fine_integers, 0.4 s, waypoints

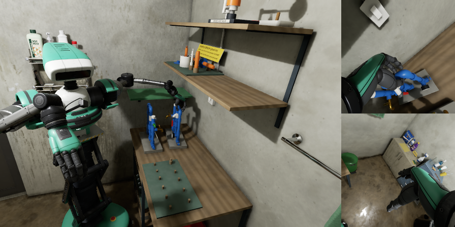R 536 -204 502, 0 0 -100, 100 0 0, 96, tips 15 -12 123, 21 106 124, 4 106 125, -13 107 122, -28 104 102. L 210 719 336, -1 0 -100, -58 -81 1, 24, tips 16 -25 125, 28 -66 126, 1 -63 125, -10 -42 56, -22 -41 51. Base. Camera 1085 -368 939, -61 68 -42, 72 69 7
53582,-20402,50156,-22203,-22213,74,9600,1493,-1202,12307,2112,10564,12424,394,10633,12532,-1255,10668,12163,-2816,10436,10223,21026,71902,33568,29870,-9589,-117,2399,1555,-2536,12460,2778,-6577,12614,107,-6292,12459,-980,-4162,5618,-2176,-4147,5092,0,0,0

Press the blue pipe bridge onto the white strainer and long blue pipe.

53525,-20593,50132,-22211,-22211,9,9600,1492,-1201,12307,2112,10562,12425,393,10631,12533,-1256,10666,12164,-2816,10434,10224,20974,71804,33720,29913,-9680,-134,4087,1557,-1821,12435,2563,-7523,12539,284,-7387,12522,-980,-4061,6015,-2080,-3880,5504,-11,4,-10
